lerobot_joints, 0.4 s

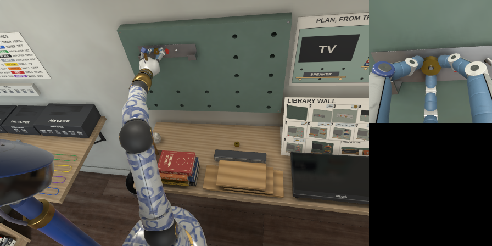R joints -12 21 11 91 -134 31 -102, 750 167 553, 100 1 0, 1 -83 -56, 23, tips 0 -20 146, 18 10 146, -15 9 146. Torso joints 495. Base. Camera -204 -298 1186, 63 28 -73, 22 -96 -18
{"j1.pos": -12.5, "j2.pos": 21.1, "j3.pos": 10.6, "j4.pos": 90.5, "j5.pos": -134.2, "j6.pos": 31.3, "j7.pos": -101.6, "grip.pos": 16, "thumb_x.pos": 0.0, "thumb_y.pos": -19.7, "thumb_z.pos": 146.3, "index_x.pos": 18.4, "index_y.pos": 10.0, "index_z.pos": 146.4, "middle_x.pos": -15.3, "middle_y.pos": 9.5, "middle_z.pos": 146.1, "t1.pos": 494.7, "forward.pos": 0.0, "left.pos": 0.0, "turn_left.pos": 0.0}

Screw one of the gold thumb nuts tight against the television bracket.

{"j1.pos": -4.6, "j2.pos": 22.0, "j3.pos": 20.9, "j4.pos": 90.5, "j5.pos": -133.9, "j6.pos": 33.5, "j7.pos": -55.9, "grip.pos": 5, "thumb_x.pos": 0.0, "thumb_y.pos": -3.9, "thumb_z.pos": 139.4, "index_x.pos": -1.6, "index_y.pos": 0.7, "index_z.pos": 135.3, "middle_x.pos": 2.8, "middle_y.pos": -1.6, "middle_z.pos": 136.1, "t1.pos": 494.7, "forward.pos": 0.0, "left.pos": 0.0, "turn_left.pos": 0.0}
